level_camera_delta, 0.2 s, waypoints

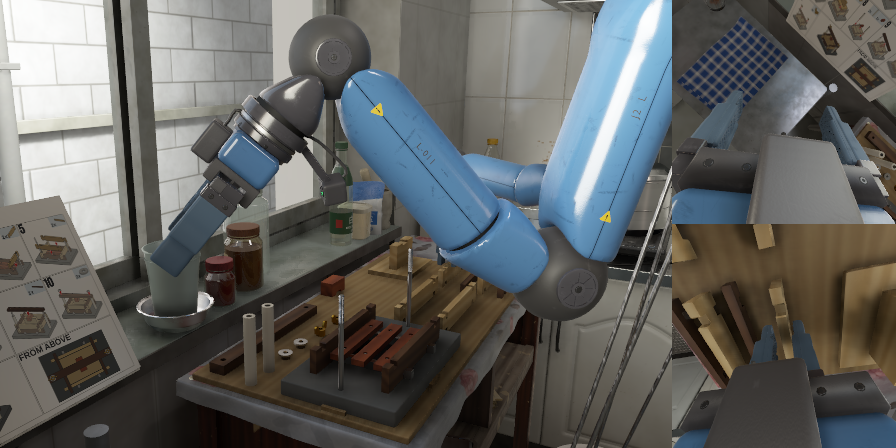R 265 432 1379, 0 100 -1, -88 1 48, 22. L -149 161 569, -64 76 -7, -11 0 99, 94. Base. Camera 496, 0 24 97, 100 -1 0

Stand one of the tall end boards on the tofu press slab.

R500511500500500500500 L500500500 B500500500
